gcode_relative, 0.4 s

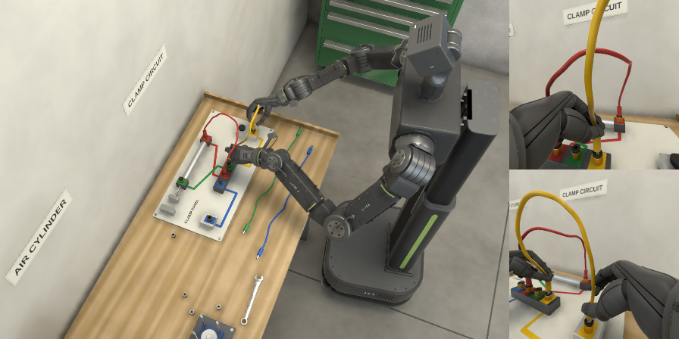R 583 -56 104, 33 66 -67, 93 -11 35, 19, tips 12 23 105, 20 55 105, 5 55 105, -8 34 56, -18 33 50. L 635 71 100, 51 -54 -67, -86 -38 -35, 0, tips 13 -33 105, 20 -37 104, 6 -45 106, -8 -36 47, -18 -35 43. Base. Camera 332 1037 1600, 12 -51 -85, -98 -21 -1

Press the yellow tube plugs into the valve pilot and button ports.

T1 G91 G1 X2.1 Y0.1 Z-0.4 A0.0 B0.0 C0.0 S7.2
T1 M100 (thumb) -0.4 8.0 0.0
T1 M100 (index) 0.1 -4.8 0.0
T1 M100 (middle) 0.0 -5.3 -0.2
